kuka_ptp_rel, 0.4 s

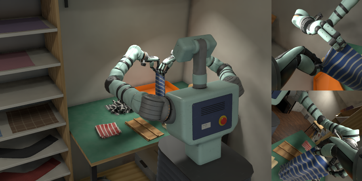R joints 74 57 -31 104 139 -91 -1, 471 -93 310, 0 21 -98, 0 98 21, 0, tips 13 47 102, 18 57 105, 3 55 104. L joints 92 31 -50 72 132 -70 -19, 551 -93 309, -1 -37 -93, 1 93 -37, 0, tips 12 -26 104, 19 -36 103, 4 -36 104. Torso joints 196. Base. Camera -886 870 1013, 78 -44 -44, -48 -87 2

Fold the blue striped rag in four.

R: PTP_REL {A1 -0.29, A2 -0.41, A3 -0.20, A4 0.16, A5 -0.71, A6 0.37, A7 -0.07}
L: PTP_REL {A1 -0.58, A2 0.23, A3 0.07, A4 0.37, A5 -0.14, A6 0.10, A7 -0.29}
